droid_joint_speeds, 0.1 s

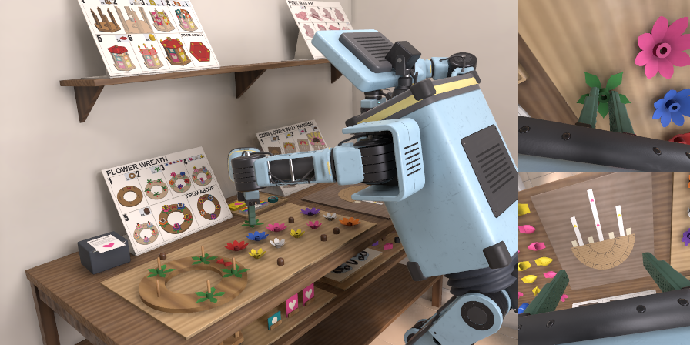R joints 4 121 34 112 119 -86 36, 424 -370 285, 0 0 -100, 0 100 0, 110. L joints 108 24 -92 72 -96 82 -78, 600 153 38, 0 0 -100, -80 60 0, 16. Torso joints 406. Base. Camera -467 1177 600, 68 -69 -26, -72 -69 -6

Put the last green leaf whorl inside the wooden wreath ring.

[-0.01, 0.00, 0.00, -0.01, 0.00, 0.00, -0.01, 0.00, 0.12, 0.62, -0.01, 0.55, 0.05, 0.06, 0.16, 0.93, 0.001, 0.000, 0.000, 0.00]
